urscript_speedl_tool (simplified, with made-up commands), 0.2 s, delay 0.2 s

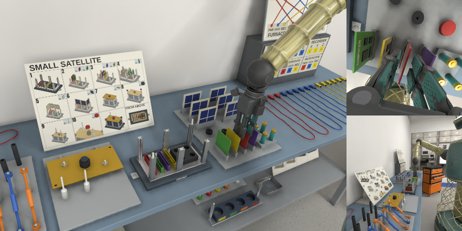R 312 621 825, -1 100 0, 88 1 48, 24. Camera 1518, 5 57 82, 100 -9 0

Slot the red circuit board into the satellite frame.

speedl(in_tool([0.000, 0.000, 0.000, 0.00, 0.00, 0.00]), a=5)
rq_move(255)
